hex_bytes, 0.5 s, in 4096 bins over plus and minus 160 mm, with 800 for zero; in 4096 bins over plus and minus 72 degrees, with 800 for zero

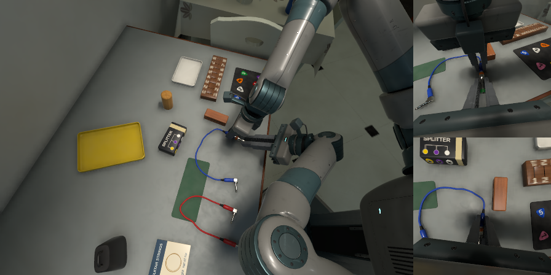R 146 634 317, -15 99 8, 46 0 89, 12. L 202 629 288, -66 67 34, 46 0 89, 15. Camera 1388, 8 90 42, 100 -9 0

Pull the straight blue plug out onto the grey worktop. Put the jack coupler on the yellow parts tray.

9A37FB8468017FF7E7FFF800800800800800800FFF
